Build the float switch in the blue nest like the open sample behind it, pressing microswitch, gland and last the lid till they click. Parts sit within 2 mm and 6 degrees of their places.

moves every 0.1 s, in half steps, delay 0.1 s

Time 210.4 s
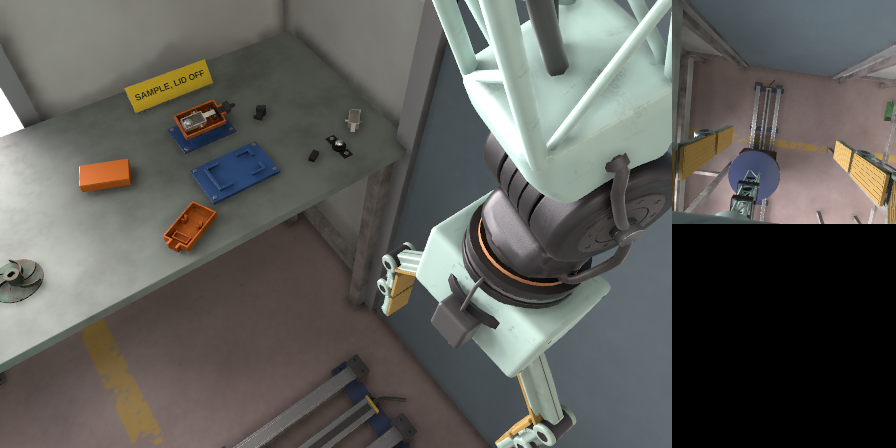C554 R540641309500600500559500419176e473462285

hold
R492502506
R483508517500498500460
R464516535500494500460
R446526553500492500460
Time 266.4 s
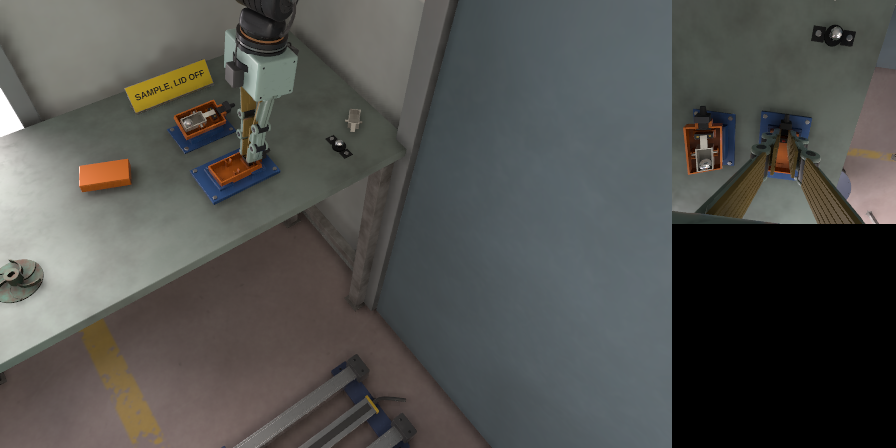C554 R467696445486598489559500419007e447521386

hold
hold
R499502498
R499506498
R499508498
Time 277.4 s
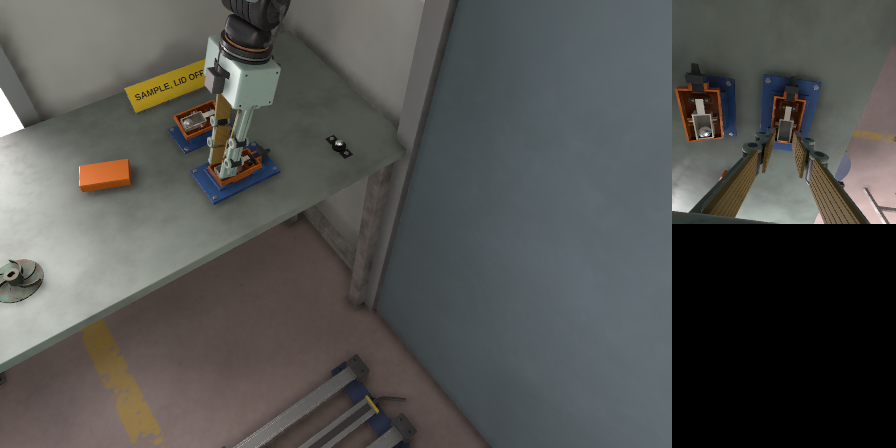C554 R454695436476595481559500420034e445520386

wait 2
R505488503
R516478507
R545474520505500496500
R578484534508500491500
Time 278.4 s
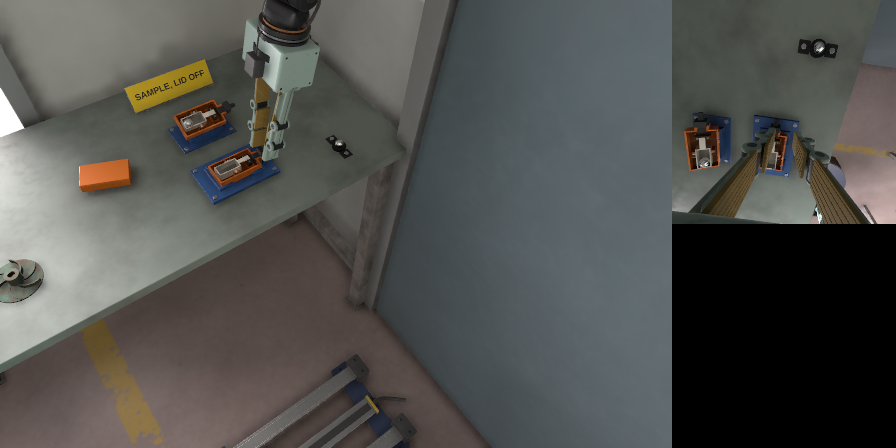C554 R477690446484598488559500420035e452522384

R618502550513500481500
R615502550513502481500
R609506547514502483500
R596512543513500484500
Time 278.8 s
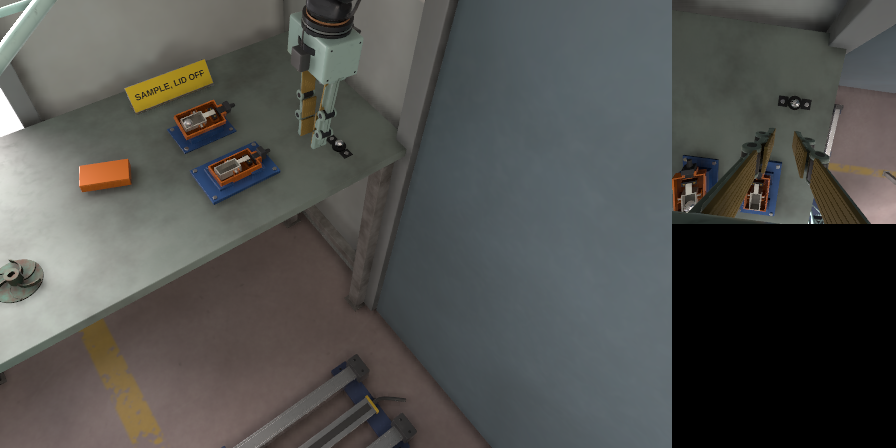C554 R501690456493600495559500419035e460529383

R566518529508500488500
R537520516505500491500
R512516505
hold
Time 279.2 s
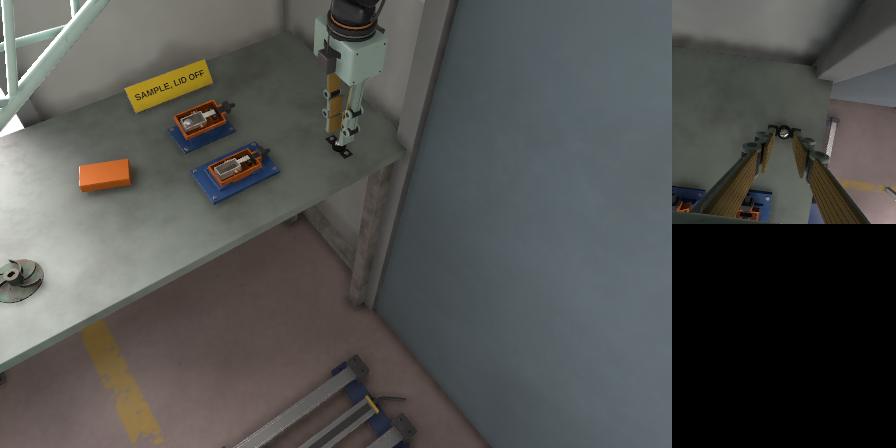C554 R514694461499600499559500419035e465536383

R498500501
hold
hold
hold
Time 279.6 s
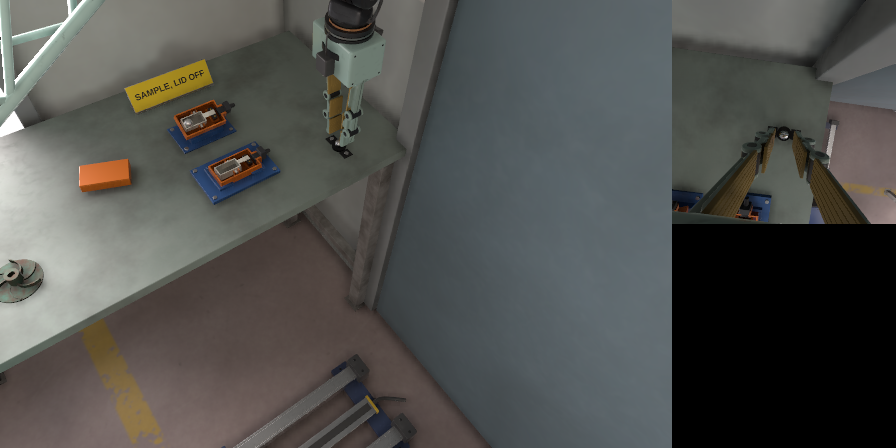C554 R513694461500600500559500419035e465535383

hold
R500514500
R502526499
R502532499
R500524500
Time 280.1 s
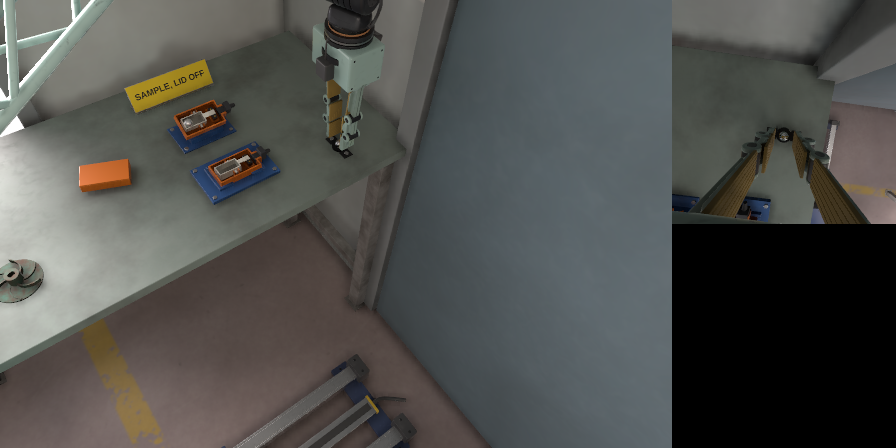C554 R514698461500600499559499419035e465537384

R498514501
hold
hold
R502500499500500500479
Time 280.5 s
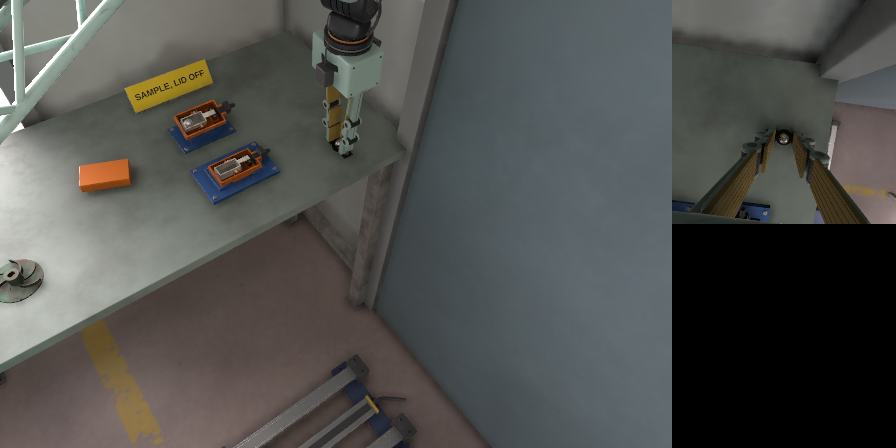C554 R513700461500600500559500419035e466540385

hold
R500500500
hold
hold
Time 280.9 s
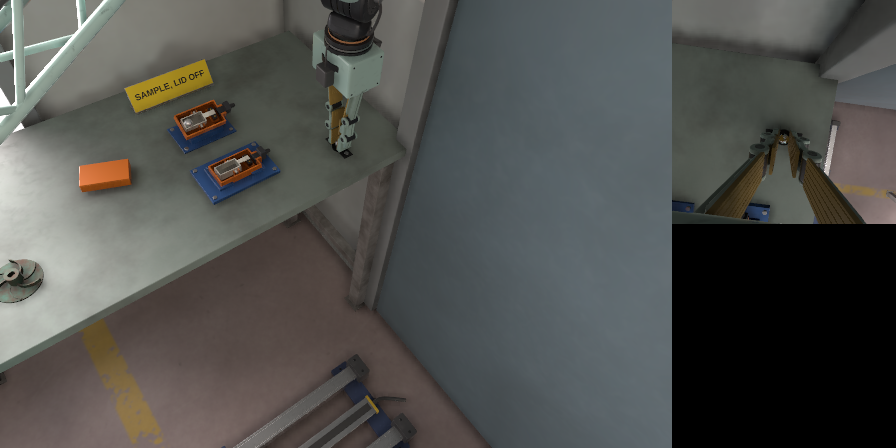C554 R514700461500600499559500419018e466540385

hold
R500500500500500500496
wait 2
R500488500
R496472498
R475454489
R452448480
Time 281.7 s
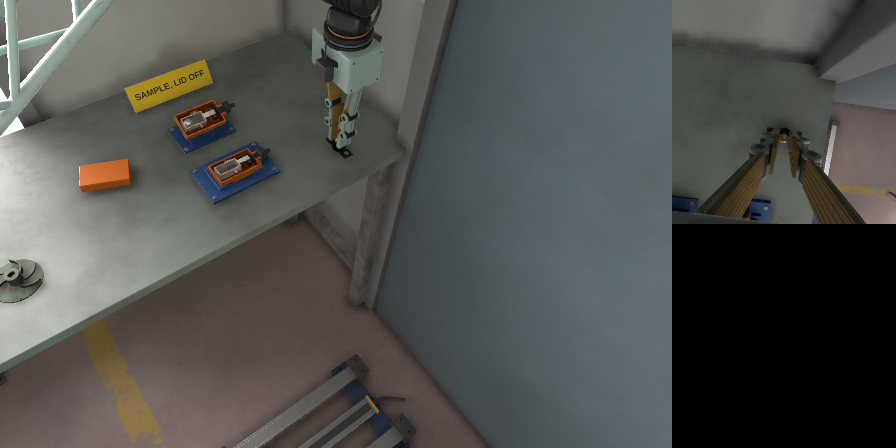C554 R513697461500600500559500419017e465538384

R426458468
R406478459
R395496455
R393498454
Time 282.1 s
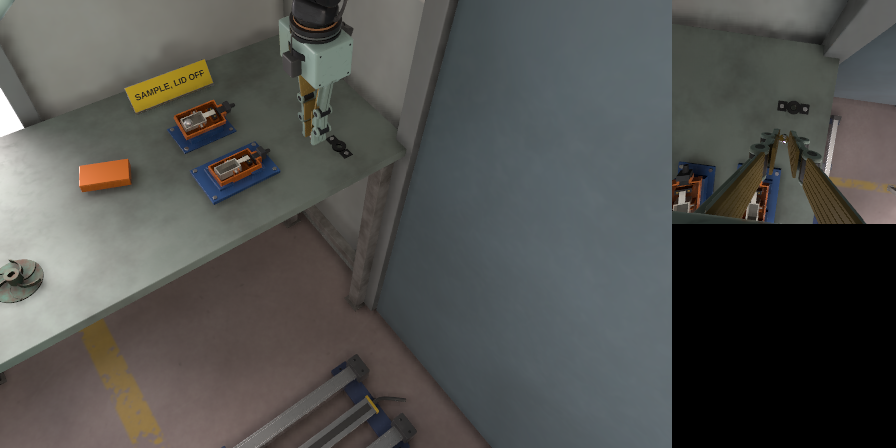C554 R496690454501600501559500419017e457522381

R393498454
R393500454
R393500454
R395502455
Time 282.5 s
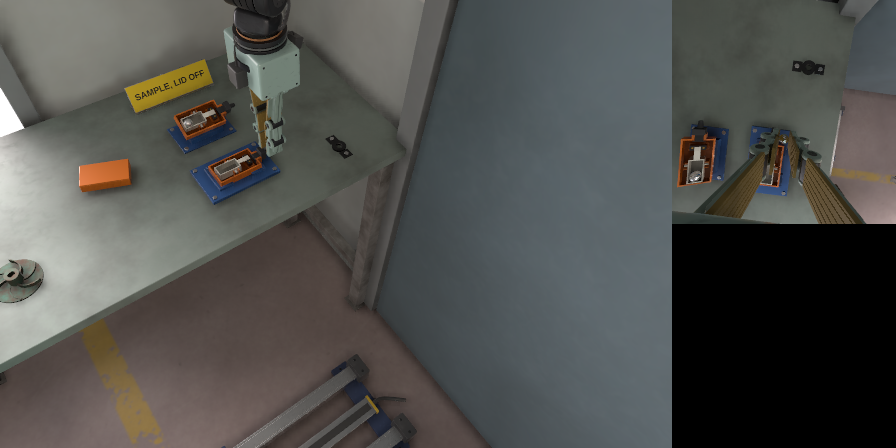C554 R474690444502600501559500419017e445511380

R403504459
R415510464
R444514477
R471516488
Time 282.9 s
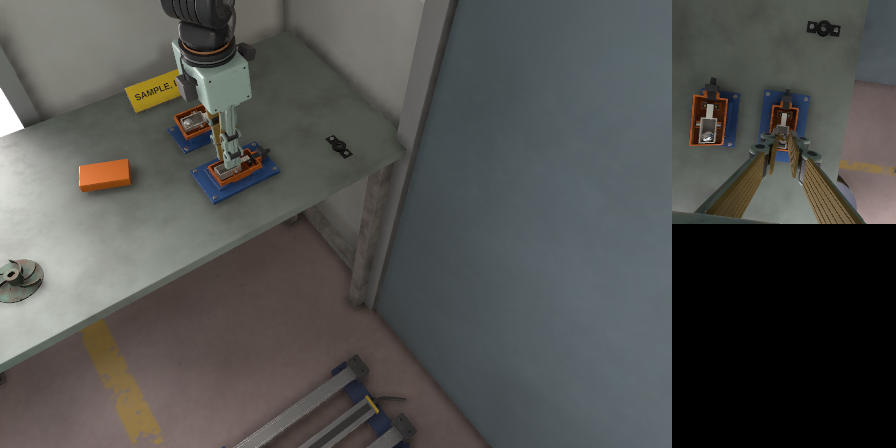C554 R455691436502600500559499419017e434504380

R492514496498500504500
hold
hold
hold
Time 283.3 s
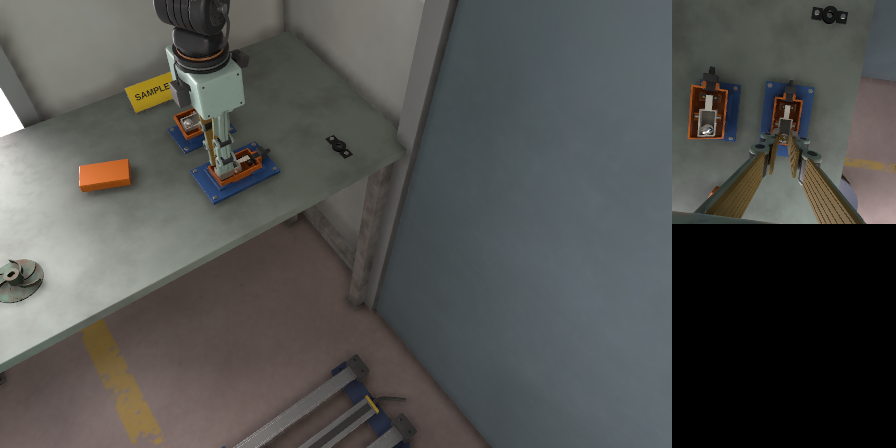C554 R453693435500600499559500419017e433505382

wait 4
R500502500
R500508500
R500512500
R500510500
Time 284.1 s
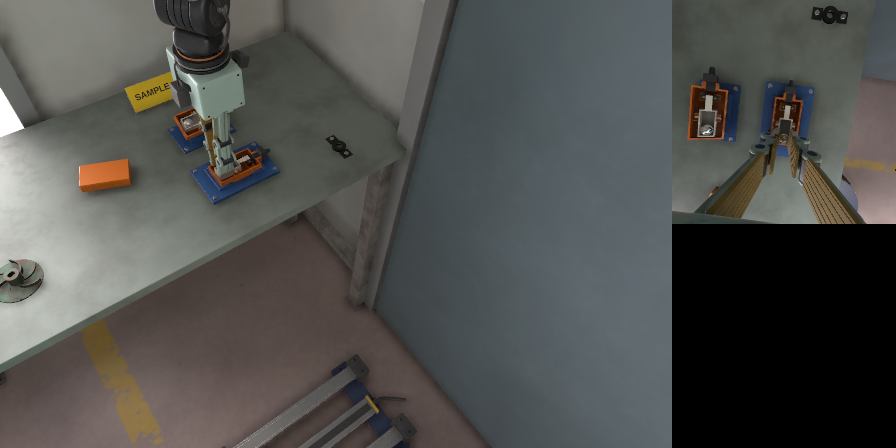C554 R453694435500600500559500419017e433506382

R500504500500500500510
R500500500500500500509
hold
hold
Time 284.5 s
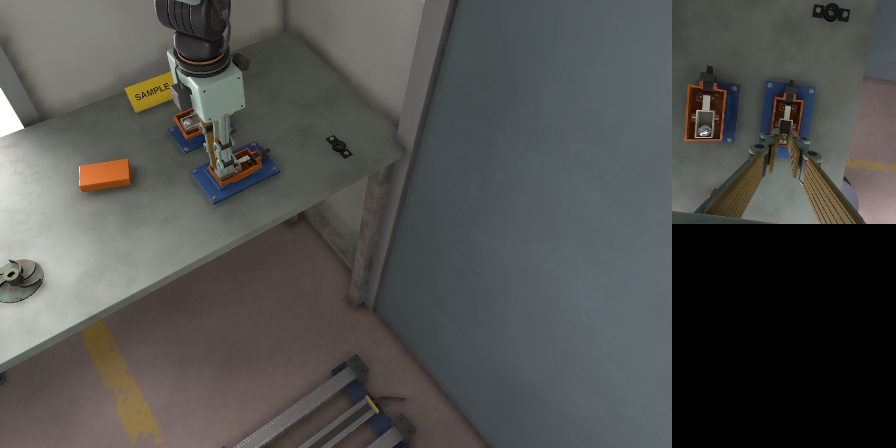C554 R453695435500600500559500419024e433507382

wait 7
R500500500500500500485
hold
hold
hold
hold
hold
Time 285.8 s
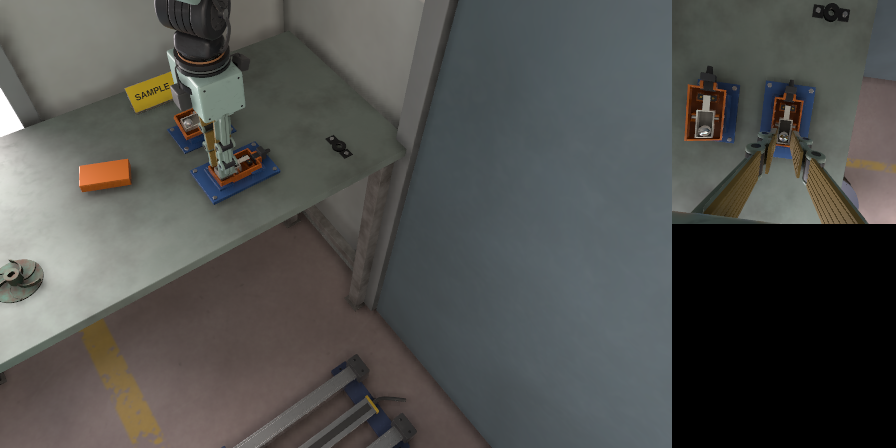C554 R453695435500600500559500419027e433506382

hold
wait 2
R499500498
R496500498
R496500498
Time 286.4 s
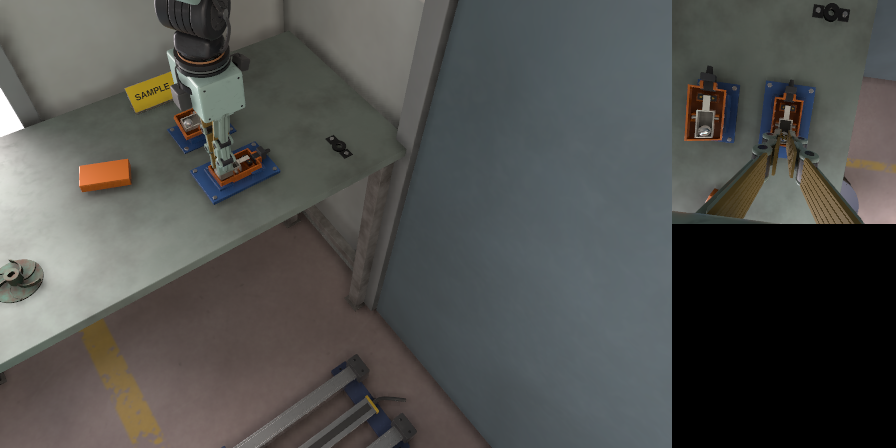C554 R453695435500600500559500419012e433506382

R499500498500500500515
hold
hold
hold
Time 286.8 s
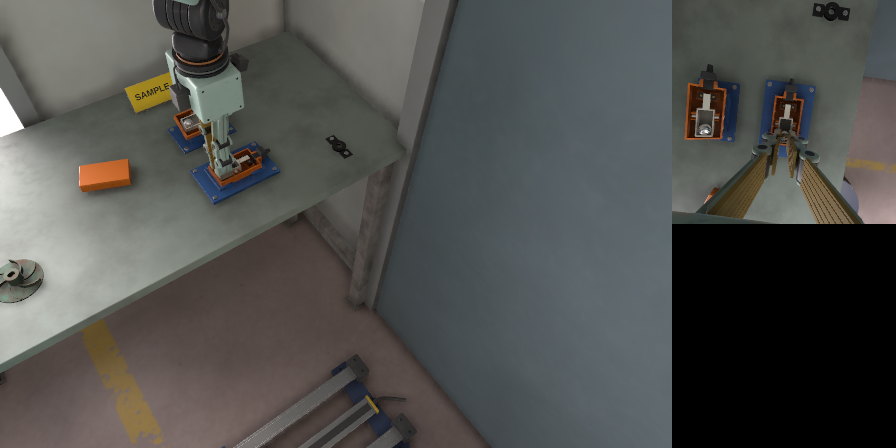C554 R452695434500600500559500419017e433506382

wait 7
R500500500500500500485
hold
hold
hold
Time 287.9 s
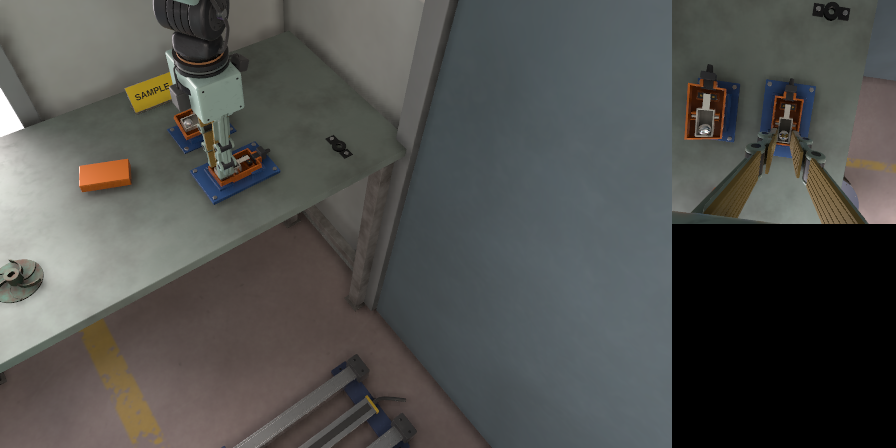C554 R452695434500600500559500419023e433506382

hold
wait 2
R497500500
R496500498
hold
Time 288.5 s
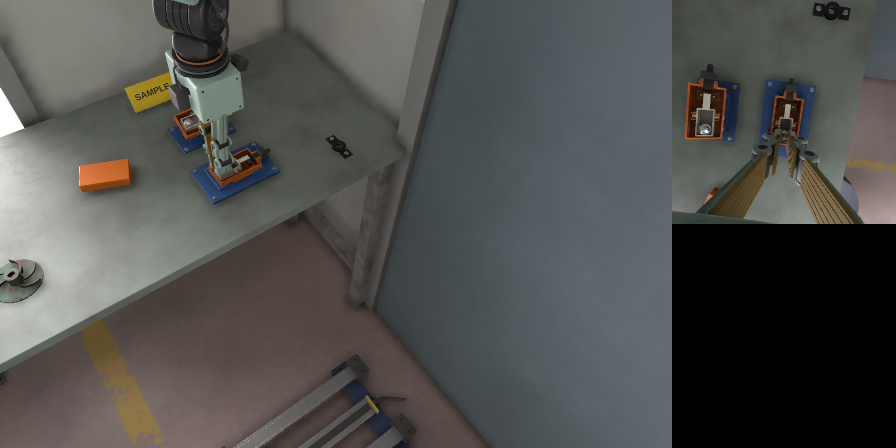C554 R452695434500600500559500419012e433506382

R499500498500500500515
hold
R500500500
hold
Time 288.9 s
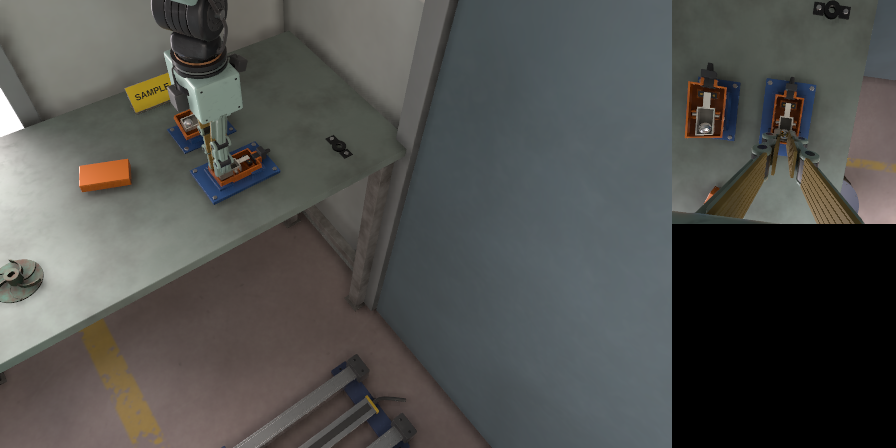C554 R452695434500600500559500419018e432506382

hold
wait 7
R502500499
R503500500500500500485
hold
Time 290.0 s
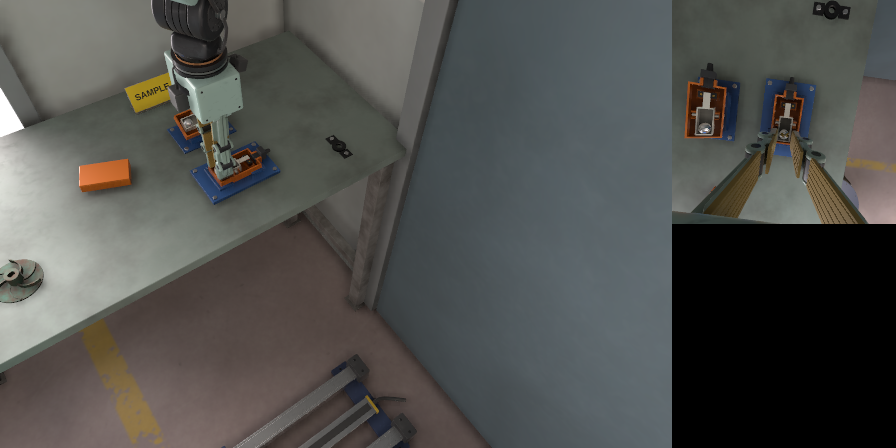C554 R452695434500600500559500419027e432506382

hold
hold
hold
hold
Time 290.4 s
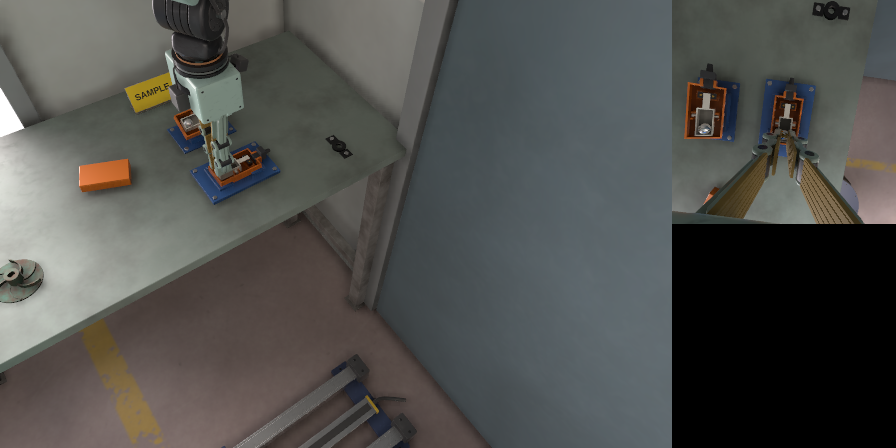C554 R452695434500600500559500419012e433506382

hold
R499500498
R497500497
hold
R499500498500500500515
hold
